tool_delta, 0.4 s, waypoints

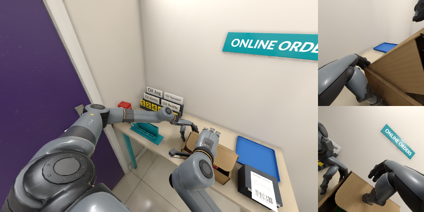R 206 416 288, 35 82 46, 49 -58 65, 46, tips 16 15 124, 26 77 124, 6 77 125, -15 78 121. L 195 550 414, 32 85 -43, -90 12 -43, 79, tips 17 1 123, 28 -95 125, 6 -94 125, -17 -94 121. Base. Camera 611, 0 60 80, 100 0 0

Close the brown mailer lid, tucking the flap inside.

R500495530500500500499t500499500i500500500m500500500r500500500 L500500500500500500499t500501501i500502499m500500500r500500500 B500500499
